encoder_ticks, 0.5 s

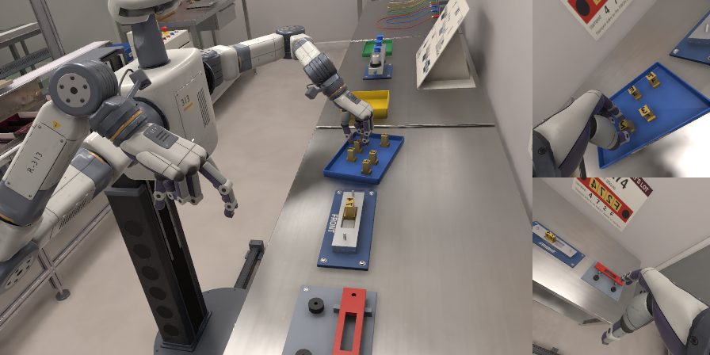R joints -48 78 98 122 96 -101 21, 335 -454 257, 0 0 -100, 100 0 0, 96, tips 15 -12 123, 24 105 124, 6 106 125, -10 40 66, -21 39 60. L joints 87 58 -90 125 56 -68 59, 509 177 40, 0 0 -100, -97 25 0, 7, tips 15 -30 124, 15 -61 126, 6 -43 74, -10 -40 66, -22 -39 60. Torso joints 652. Base. Camera 639 -942 612, -30 81 -51, 95 27 -14
1501,2935,3162,3440,3141,896,2285,96,15,-12,123,24,105,124,6,106,125,-10,40,66,-21,39,60,3035,2710,1028,3467,2689,1280,2716,7,15,-30,124,15,-61,126,6,-43,74,-10,-40,66,-22,-39,60,652,0,0,2048

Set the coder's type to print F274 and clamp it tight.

1501,2935,3162,3440,3141,896,2286,96,15,-12,123,24,105,124,6,106,125,-10,40,66,-21,39,60,3035,2710,1028,3467,2689,1280,2716,0,16,-40,121,17,-50,122,7,-43,71,-10,-40,63,-21,-39,57,652,0,0,2048
